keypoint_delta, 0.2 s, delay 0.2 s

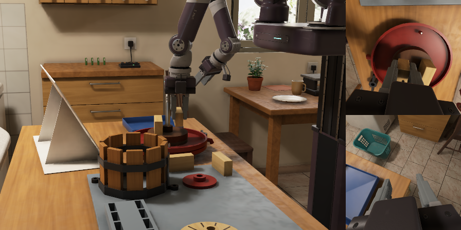R 114 301 1901, -50 73 47, 67 -1 74, 54. L 23 329 1408, -1 100 0, -100 -1 -6, 25. Base. Camera 465, 0 23 97, 100 -1 0

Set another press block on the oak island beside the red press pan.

R500500500 L571494471527499498476499499 B500500500
